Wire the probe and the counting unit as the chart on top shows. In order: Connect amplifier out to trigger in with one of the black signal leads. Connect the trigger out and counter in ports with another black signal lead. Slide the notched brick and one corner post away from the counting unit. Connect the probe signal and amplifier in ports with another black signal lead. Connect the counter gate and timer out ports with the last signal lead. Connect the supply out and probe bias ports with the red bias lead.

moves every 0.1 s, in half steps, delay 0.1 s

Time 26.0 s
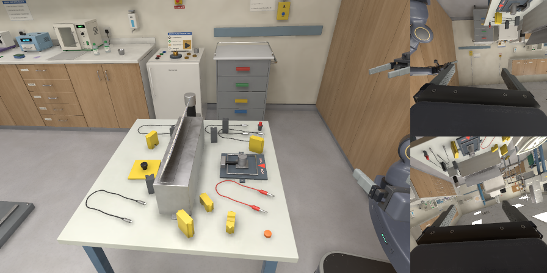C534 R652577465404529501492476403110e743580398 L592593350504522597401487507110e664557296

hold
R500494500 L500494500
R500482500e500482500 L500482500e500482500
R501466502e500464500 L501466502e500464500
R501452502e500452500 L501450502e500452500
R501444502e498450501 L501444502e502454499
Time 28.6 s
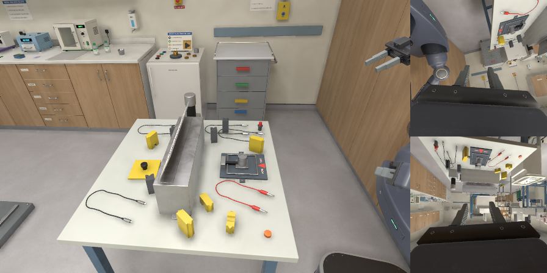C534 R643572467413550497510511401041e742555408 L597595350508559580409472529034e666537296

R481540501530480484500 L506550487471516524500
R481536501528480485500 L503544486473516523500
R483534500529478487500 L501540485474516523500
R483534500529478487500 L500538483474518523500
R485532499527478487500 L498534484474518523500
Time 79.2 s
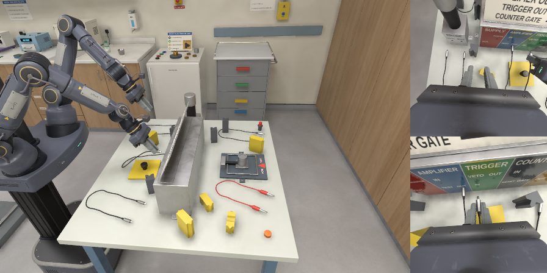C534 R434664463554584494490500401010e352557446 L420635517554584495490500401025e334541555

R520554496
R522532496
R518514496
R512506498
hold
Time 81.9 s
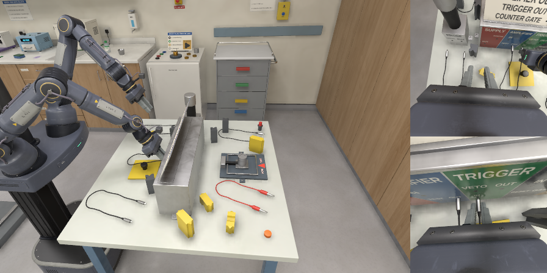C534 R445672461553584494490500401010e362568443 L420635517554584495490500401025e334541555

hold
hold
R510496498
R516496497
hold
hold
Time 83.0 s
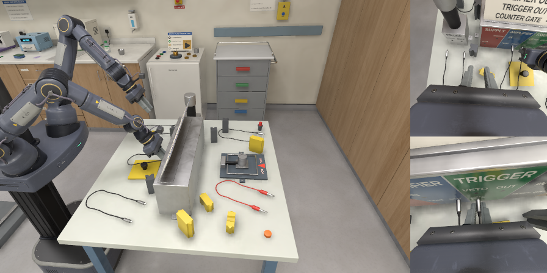C534 R446673461553584495490500401010e362568443 L420635517554584495490500401025e334541555

hold
R500496498500500498510
R500496498500500498507
hold
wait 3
R496500499
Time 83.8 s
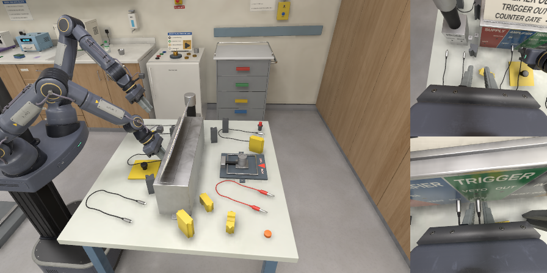C534 R446672461554584494490500401017e362568443 L420635517554584495490500401025e334541555

R490502500
R480504500
R470506502
R470506502
R474506503
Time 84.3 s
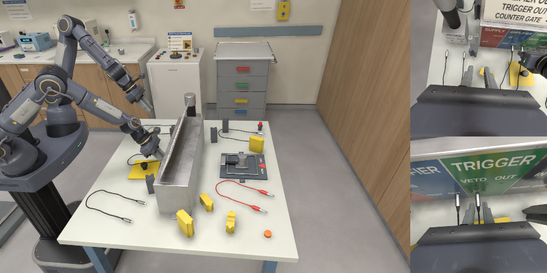C534 R441674462554584494490500400017e360566447 L420635517554584495490500401025e334541555

R484504501
hold
hold
hold
R498498498500500500482
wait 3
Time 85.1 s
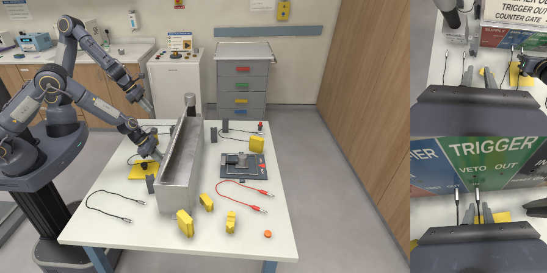C534 R439674462554584494490500401017e359565448 L420635517554584495490500401025e334541555

hold
hold
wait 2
R502496500
R510494498
R516494499
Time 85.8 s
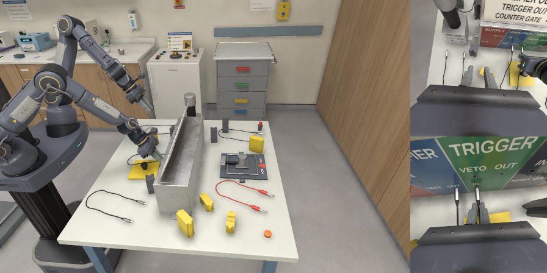C534 R439674462554584494490499401006e359566448 L420635517554584495490500401025e334541555

R522494497
R526496497
R525496495
R529494494
R534494495
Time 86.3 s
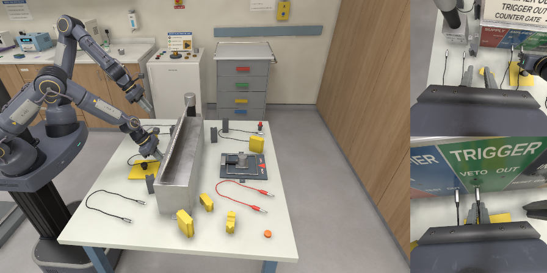C534 R441674462552585494490499401006e361567445 L420634517554584495490500401025e334541555

R532492495
R530492496
R523492495
R514492497
R504494497
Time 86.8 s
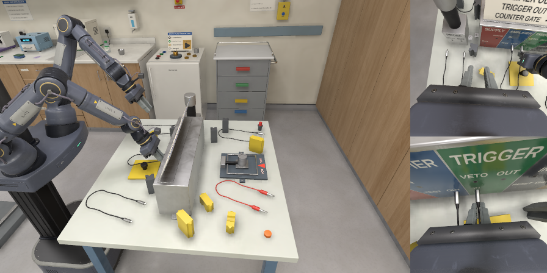C534 R441675462551586494490499401007e362568444 L420634517554584495490500401025e334541555

R498494498
R494494499
R494494499
hold
hold
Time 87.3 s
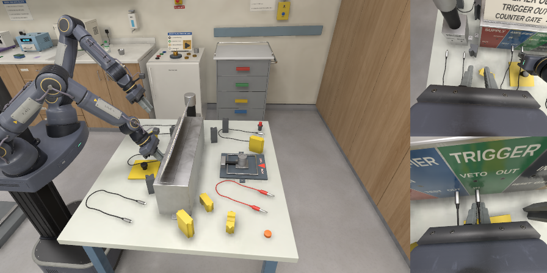C534 R441674462554584494490500401007e360566447 L421635517554584495490500401025e334541555

hold
R494498499500500500518
hold
hold
hold
hold
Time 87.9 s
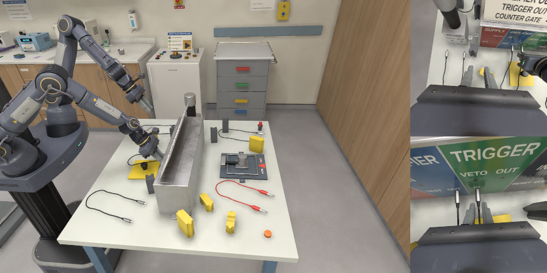C534 R441674462554584494490500400022e360566448 L420635517554584495490500401025e334541555

hold
R498496498
R494490499
R488482500
R480472500
R474458501
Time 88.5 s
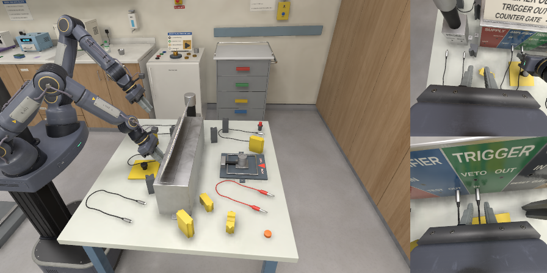C534 R440672462554584494490500401025e359565447 L420635517554584495490500401025e334541555

R470440502
R464424503e460448465
R460414502
R458410503
R456410503
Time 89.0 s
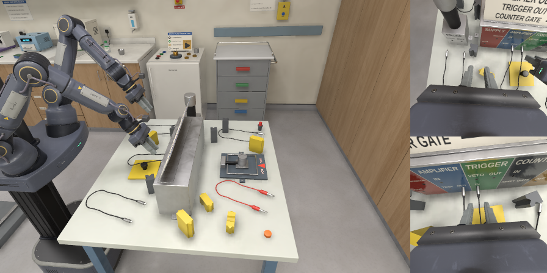C534 R432657463554584494490500401025e349553442 L420635517554584495490500401025e334541555

R460420502
R470442502
R482466502
hold
hold
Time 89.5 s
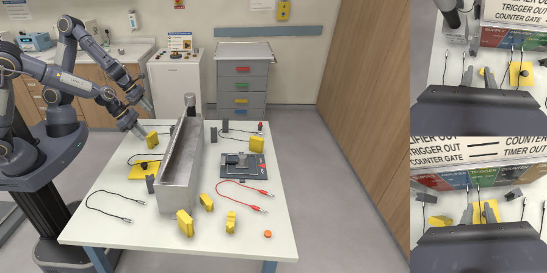C534 R424640464554584494490500400025e338544435 L420635517554584495490500401025e334541555

hold
hold
R492500479500502500503 L496500482500500500503
R483502459 L496504462500502500500
R475504430500504500500 L494508434500506500500e531508481
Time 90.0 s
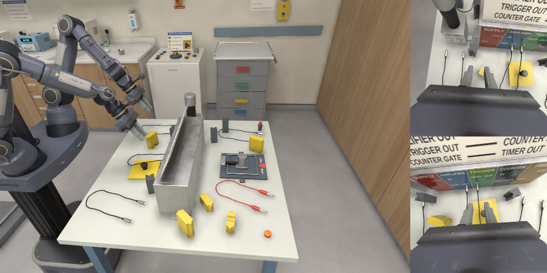C534 R423640461554584494489499401025e337543434 L420635515554584495490500401025e334541555

R469506412502506500500 L492510414500506500500
R464508397502508500500 L492512395500508500500
R461508392500508500500 L493512387500508500500
R459508390500508500500 L491514389500508500500
R458508388500508500500 L490514392500508500500
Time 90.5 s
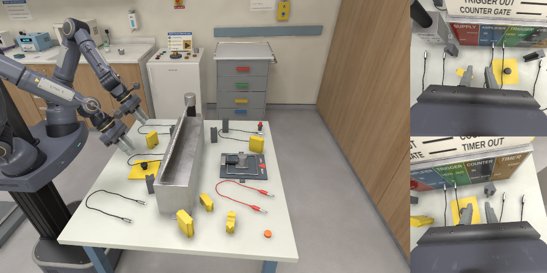C534 R414642435554584491483500401028e328539422 L419639488553584491483500401028e346544542

R462508394498508500500 L491514396500508500500
R465508399498508500500 L493514397500508500500
R462508398500508500500 L493514397500508498500
R462510396500508500500 L491512398500508498500e534528438
R464516397500508500500 L490514392498510500500e534532436
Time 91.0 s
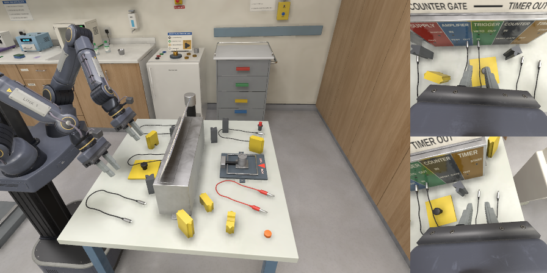C534 R406644410553584488477500403028e322538413 L417642464553584488477501403028e353548529

R476524415500506500500 L494516395498510500500e529534433
R494540442 L503522407e527538431
R510552467498504500500 L511526426500506498500
R516552488498502500500 L519528453
R516538499 L520522479
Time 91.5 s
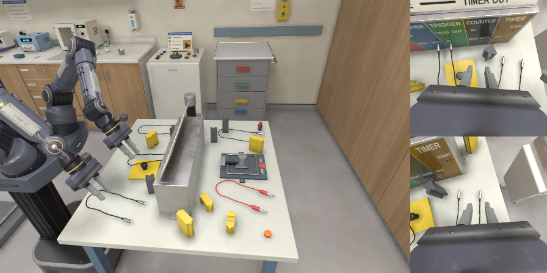C534 R403654393552584485473500404028e326540409 L418648440552584484470500404028e361557512

R506520499 L511512494
R500506500
hold
hold
hold
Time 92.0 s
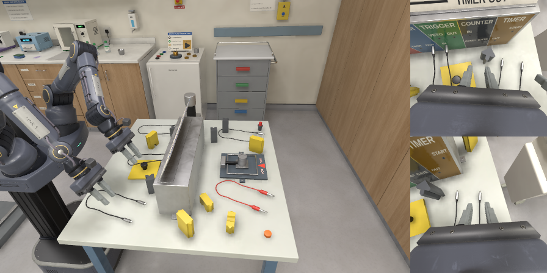C534 R405658393552584485473500404028e334543415 L421651438552584484470500405028e363560509

hold
hold
R499498504 L498498502
L499498504
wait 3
R504512499500502500500
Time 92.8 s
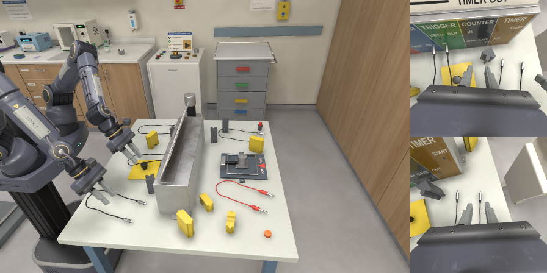C534 R405658393552584485473500404028e334543415 L421651439552584484470500405028e363560509

R510528498500506500500
R519548494500510500500e575540564
R527562490500512498500
R529568490500512500500
R529564490500510500500
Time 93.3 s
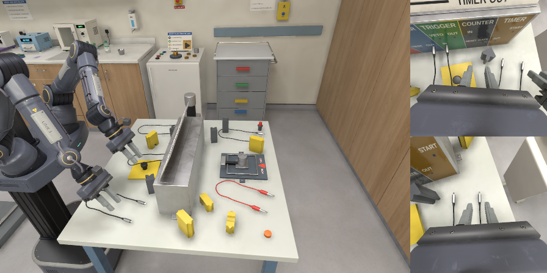C534 R410669391551584482466500406028e351554428 L421651439552584484470500405028e363560509

R521550492500508500500
R513538493
R507528496
R505524497
R504518499
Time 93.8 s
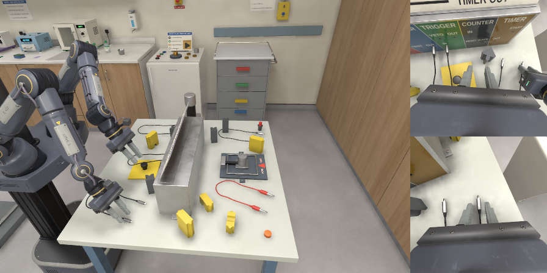C534 R414681389550584480462500408028e360564431 L421651439552584484470500405028e363560509

R502512500
hold
hold
hold
R500504502500500500472
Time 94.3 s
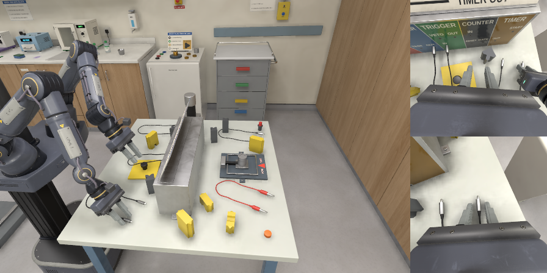C534 R415682389550584479462500408028e361565432 L421651439552584484470500405028e363560509

hold
hold
hold
hold
hold
R500502502
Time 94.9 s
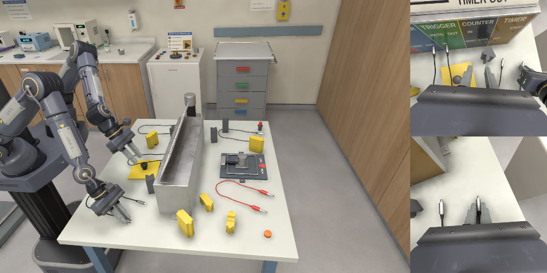C534 R415682389550584479462500408010e361565432 L421651439552584484470500405028e363560509

R500496502500500500500
R500480502
R498456500
R496436501
R496424501
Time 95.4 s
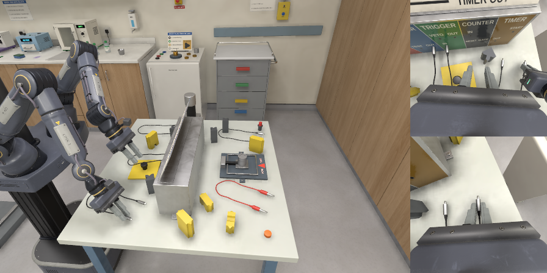C534 R415675389550584479462500408010e355558427 L421651439552584484470500405028e363560509

R492420500 L498500498
R481428496 L497502495
R459442490 L492506481
R431458484 L486510462
R414472479 L480516445
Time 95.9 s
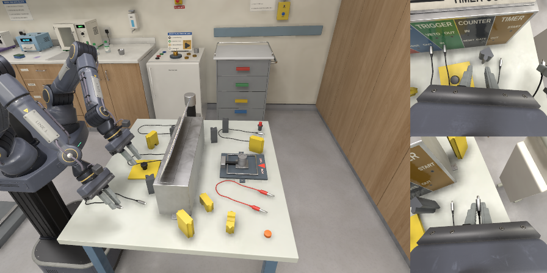C534 R407659387550584479462500408010e337544414 L420652435552584484470500405028e363561506

R405478475 L478518435
R418482478 L478520433
R438488486e466484505 L478518433
R462492494e483492508 L480516443
Re495498505 L485512458
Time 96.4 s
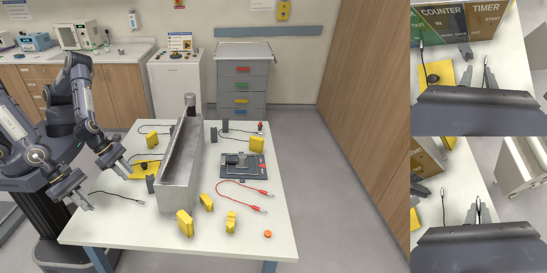C534 R390655382550584479462500408010e326539415 L415657419552584484470500405028e362567494

L491506477
hold
R498498502
L498498502
hold
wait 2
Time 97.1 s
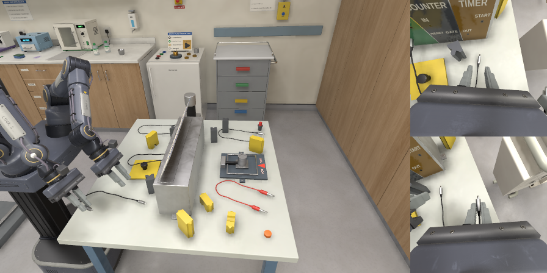C534 R389655382550584479462500408010e325538415 L413658414552584484470500405028e361571489

L504512499500502500500
L512528498
L523550493500506500500
L531560490500508500500
L531568490500508500500e528562486
L529566490498506500500
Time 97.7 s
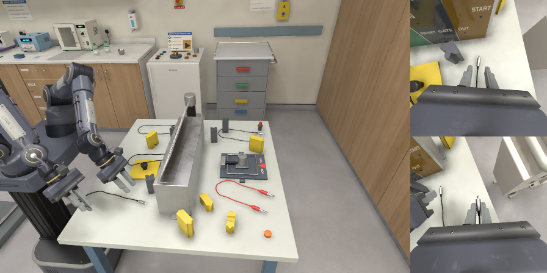C534 R389655382550584479462500408010e325538415 L418667413551584482467501406028e364578486

L523554493498504500500
L515536495
L510528498500502498500
L506524499
L504518499
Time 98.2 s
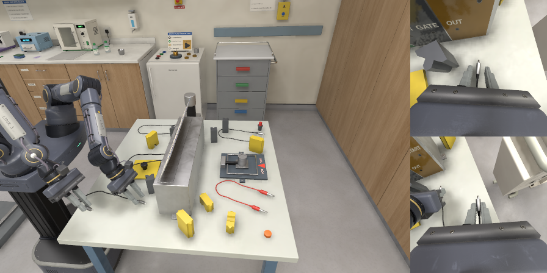C534 R389655382550584479462500408010e325538416 L423680410551584480463500407028e368589483

L502510502
L500506502
hold
hold
L500506502500500500472
hold
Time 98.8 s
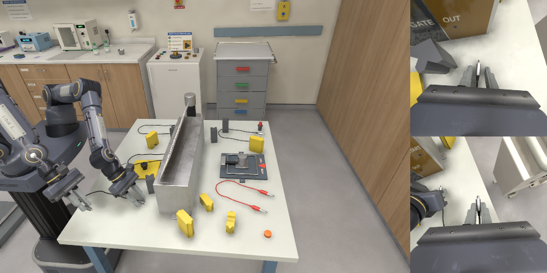C534 R389655382550584479462500408010e326538416 L424682410551584480463500407028e368591483

hold
hold
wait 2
L500504502
L500498502
L500482502
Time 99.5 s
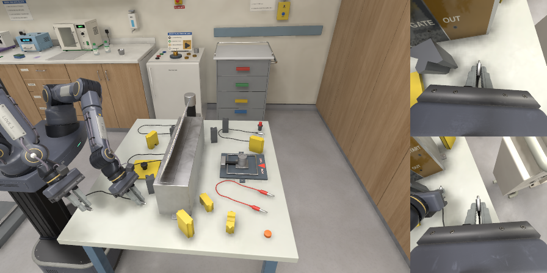C534 R389655382550584479462500408010e326538416 L424682410551584480463500407010e368591483

L500458502
L498434502
L496420501
R496488503 L496410501
R498472502 L498400500e495460524
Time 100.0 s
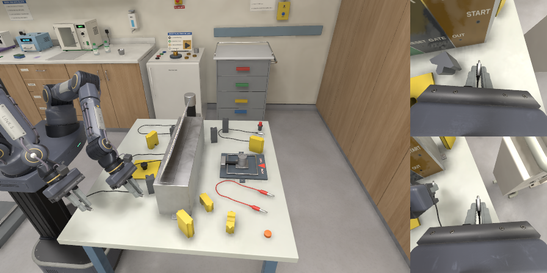C534 R389655382550584479462500408010e324538415 L424667410551584480463500407010e367582486

R498448500 L498396502e495462526
R498426498 L498406502
R498416502 L498414502
R508414517500496500500 L499412506
R519422531500494500500 L501408516500498500500
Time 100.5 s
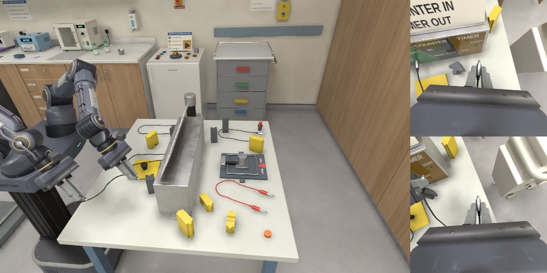C534 R389637382550584479462500408010e301536401 L424643410551584480463500407010e364573492

R532440544500492500500 L506420540500496500500
R542456557500490500500 L510438567500494500500
R546468564500488500500 L514462589500494500500
R547470568500488498500 L517472601500492500500e504462577
R546474566500488498500 L519476609500490502500
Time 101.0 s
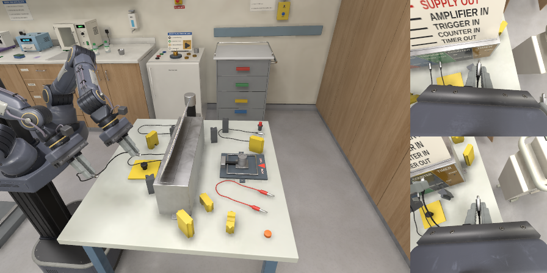C534 R399627394551584483469500405010e301536402 L427629424552584482467500406010e363563502

R548480566500488498500 L519474612500490502500
R550498573500488500500e554502525 L517476609500490500500
R554512585500488500500 L515478603500490500500
R558522594500488500500 L513482600500490500500
R561528596500490498500 L510486596500490500500
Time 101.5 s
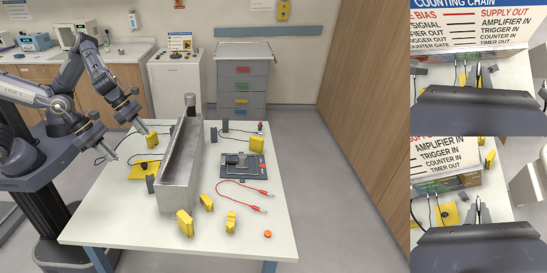C534 R412626413553584489479500402010e312536407 L432623451553584486475500403010e361555522

R559530596500490498500 L505492591502490500500
R558532594500488500500 L501496592502488500500e481484555
R552540585502490500500 L500498590500488500500
R545552570502492500500 L500500586500490500500
R527572543500494498500 L498504578500490500500
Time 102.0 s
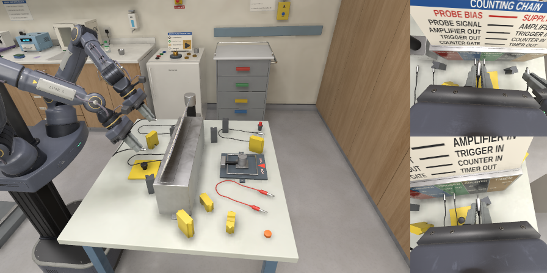C534 R427635436554584494488500401010e332541418 L433622475554584491485500401010e355549536

R512588520 L498510570500490500500
R509590504 L500516547
R514582499 L499520525
R520556496 L497512507
R522538496
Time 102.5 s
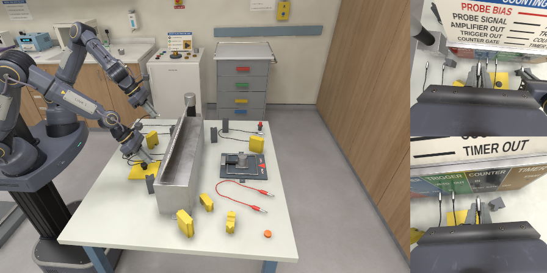C534 R433656440554584494490500400010e346549430 L433626488554584494490500401010e351547543

R518518496
R512506498 L498498498
R506500499
hold
hold
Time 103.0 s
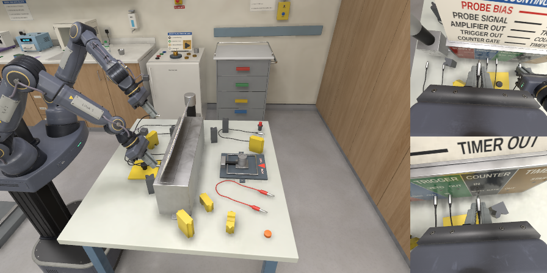C534 R436660439554584494490500400010e352554431 L433626487554584494490500401010e351547543

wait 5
R498498498
L498498498
R498498498
hold
hold
R502498500
R508498498
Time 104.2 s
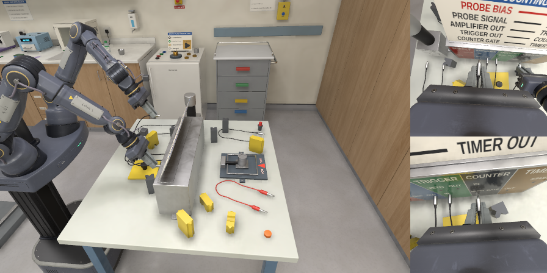C534 R436660439554584494490500400010e351554431 L433626487554584494490500401010e351547543

R514498497
R520498496
R518498496
R516498499
R512498498
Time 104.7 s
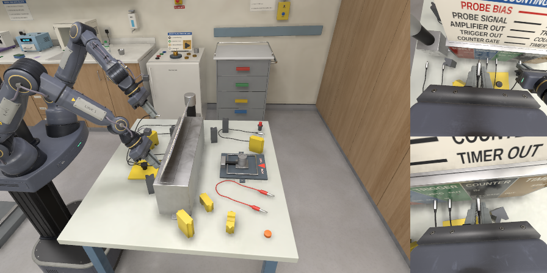C534 R440660439554584494490500400010e354556429 L433626487554584494490500401010e351547543

R510498498
R508498498
R508498498
hold
hold
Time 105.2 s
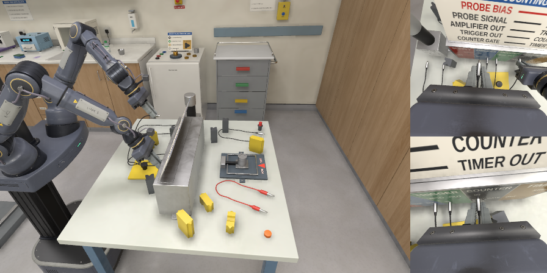C534 R443660439554584495490500400010e355558427 L433626487554584494490500401010e351548543

hold
R509496496
R516496497
R516496497
hold
R502496498
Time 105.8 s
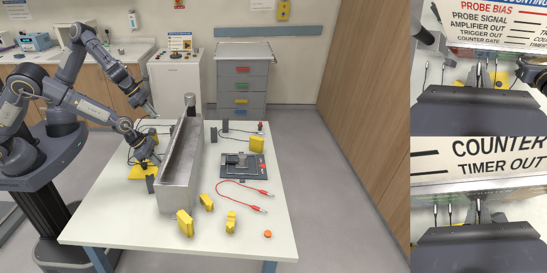C534 R444660439553585495490500400010e356558427 L433626487554584494490500401010e351548543

R496498499
hold
hold
R496496499
hold
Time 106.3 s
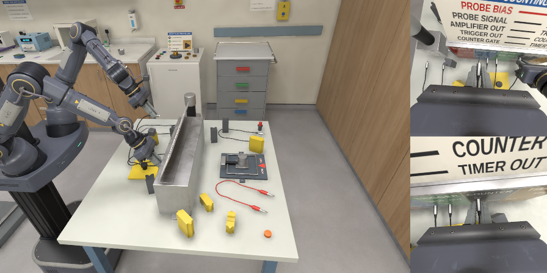C534 R444660438554584495490500400010e356558428 L433626487554584494490500401010e351547543

R498496498
R502498498
R505496497
R512496498
R516496497
hold
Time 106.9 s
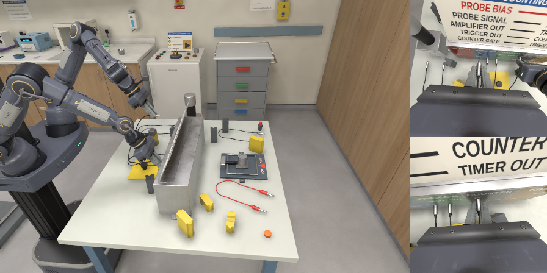C534 R444660439553585494490500400010e356559427 L433626487554584494490500401010e351547543

R511496496
R504496497
R500496498
R496496499
R496496499
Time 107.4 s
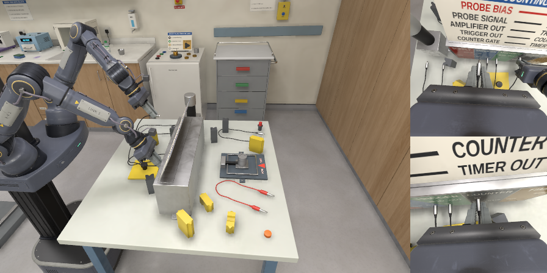C534 R444660439554584495490500400010e356558427 L433627487554584494490500401010e351548543

hold
R496496499
hold
hold
R496496499500500500515
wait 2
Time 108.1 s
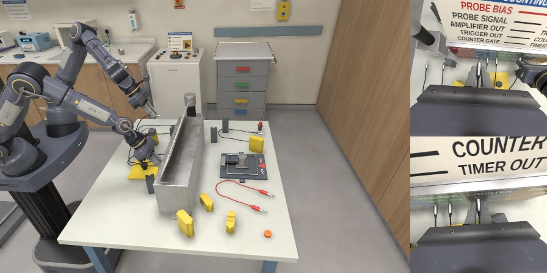C534 R444660439554584495490500400010e356558427 L433626487554584494490500401010e351547543

hold
hold
hold
R496496501
R490490500
R484476501
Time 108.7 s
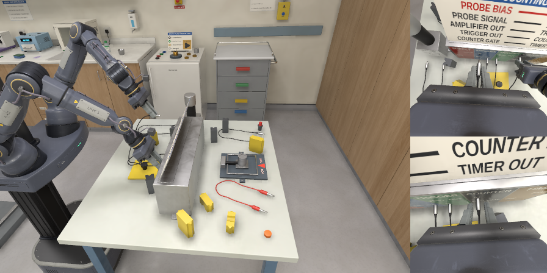C534 R444659438554584495490500400025e355558427 L433626487554584494490500401010e351547543

R476464503
R470446502
R464428501 L498500498
R459424488 L497502486
R451434469 L497508466
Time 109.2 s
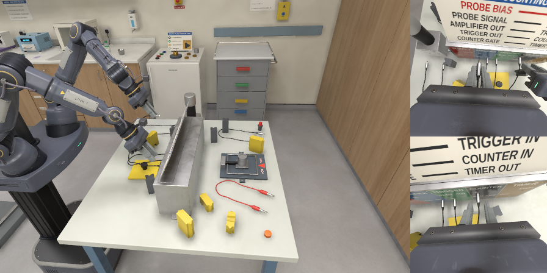C534 R437647439554584495490500400025e347550425 L433627487554584494490500401010e351548543

R445454444 L496516442
R444472426 L494524422
R439482413 L493530406
R436486409 L493530397e537532425
R434486408 L493534399e537538423
